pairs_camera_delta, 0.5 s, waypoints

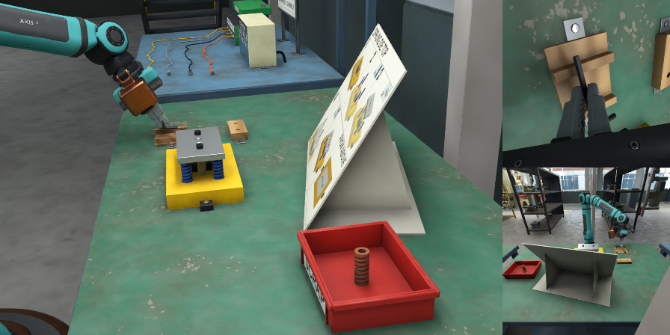R -217 -112 1405, 53 78 33, 83 -56 -3, 5. Camera 465, -6 -92 -38

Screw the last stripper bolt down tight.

position x=+2 y=+17 z=+8 rotation rx=+2.6 ry=+2.5 rz=-1.1 grip=-5
